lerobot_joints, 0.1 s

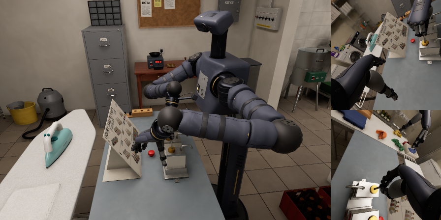R joints 61 4 -77 123 43 -87 44, 307 148 229, 0 0 -100, 45 89 0, 7, tips 15 34 124, 24 56 125, 6 57 125, -10 43 56, -22 42 51. L joints 81 93 -73 111 116 -68 -39, 419 381 312, 0 0 -100, -57 82 0, 96, tips 15 12 123, 21 -106 124, 4 -106 125, -13 -107 122, -28 -104 102. Torso joints 780. Base. Camera 465 991 807, -14 -88 -46, -99 16 -2
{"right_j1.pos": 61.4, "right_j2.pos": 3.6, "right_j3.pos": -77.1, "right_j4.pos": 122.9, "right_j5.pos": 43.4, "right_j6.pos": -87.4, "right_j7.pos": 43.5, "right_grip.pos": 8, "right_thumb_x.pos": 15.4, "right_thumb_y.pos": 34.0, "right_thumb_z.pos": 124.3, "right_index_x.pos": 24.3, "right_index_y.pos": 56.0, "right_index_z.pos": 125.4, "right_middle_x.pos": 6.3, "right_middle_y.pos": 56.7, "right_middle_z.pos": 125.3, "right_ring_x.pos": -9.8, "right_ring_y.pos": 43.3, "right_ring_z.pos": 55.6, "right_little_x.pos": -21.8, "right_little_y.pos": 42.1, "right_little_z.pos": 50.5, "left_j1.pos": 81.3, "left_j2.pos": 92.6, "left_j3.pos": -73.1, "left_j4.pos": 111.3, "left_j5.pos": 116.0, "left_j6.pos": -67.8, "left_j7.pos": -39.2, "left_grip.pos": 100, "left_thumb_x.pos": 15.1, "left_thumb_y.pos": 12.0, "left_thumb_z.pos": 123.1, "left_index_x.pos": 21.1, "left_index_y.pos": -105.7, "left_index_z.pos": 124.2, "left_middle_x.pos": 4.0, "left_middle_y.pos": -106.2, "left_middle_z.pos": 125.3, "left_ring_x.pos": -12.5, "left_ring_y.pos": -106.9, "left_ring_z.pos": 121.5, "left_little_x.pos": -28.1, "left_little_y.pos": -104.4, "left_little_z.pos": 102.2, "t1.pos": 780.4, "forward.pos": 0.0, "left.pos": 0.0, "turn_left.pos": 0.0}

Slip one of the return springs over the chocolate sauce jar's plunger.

{"right_j1.pos": 60.8, "right_j2.pos": 3.8, "right_j3.pos": -77.8, "right_j4.pos": 122.7, "right_j5.pos": 42.5, "right_j6.pos": -86.8, "right_j7.pos": 43.4, "right_grip.pos": 0, "right_thumb_x.pos": 16.1, "right_thumb_y.pos": 42.6, "right_thumb_z.pos": 122.0, "right_index_x.pos": 23.2, "right_index_y.pos": 51.7, "right_index_z.pos": 124.1, "right_middle_x.pos": 6.1, "right_middle_y.pos": 53.1, "right_middle_z.pos": 123.9, "right_ring_x.pos": -10.0, "right_ring_y.pos": 42.7, "right_ring_z.pos": 55.8, "right_little_x.pos": -21.3, "right_little_y.pos": 41.6, "right_little_z.pos": 50.9, "left_j1.pos": 81.3, "left_j2.pos": 92.7, "left_j3.pos": -73.1, "left_j4.pos": 111.2, "left_j5.pos": 116.0, "left_j6.pos": -67.8, "left_j7.pos": -39.3, "left_grip.pos": 100, "left_thumb_x.pos": 15.1, "left_thumb_y.pos": 12.0, "left_thumb_z.pos": 123.1, "left_index_x.pos": 21.1, "left_index_y.pos": -105.7, "left_index_z.pos": 124.2, "left_middle_x.pos": 4.0, "left_middle_y.pos": -106.2, "left_middle_z.pos": 125.3, "left_ring_x.pos": -12.5, "left_ring_y.pos": -106.9, "left_ring_z.pos": 121.5, "left_little_x.pos": -28.1, "left_little_y.pos": -104.4, "left_little_z.pos": 102.2, "t1.pos": 780.5, "forward.pos": -0.1, "left.pos": 0.0, "turn_left.pos": 0.0}
